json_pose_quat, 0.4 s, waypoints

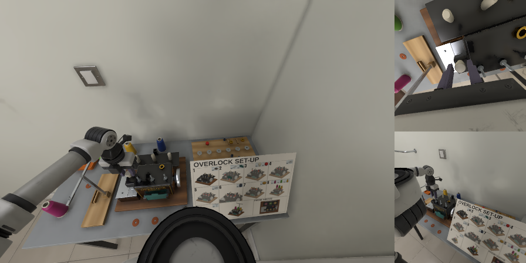R 531 290 169, 0 0 -100, 2 -100 0, 32. Base. Camera 250 -1 713, 69 -1 -72, -1 -100 0
{"arm": {"position": [0.531, 0.290, 0.169], "rotation": [0.000, -1.000, -0.008, 0.001], "gripper": 0.032}, "base": [0.000, 0.000, 0.000]}

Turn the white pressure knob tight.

{"arm": {"rotation": [0.000, -0.891, -0.455, 0.001]}}
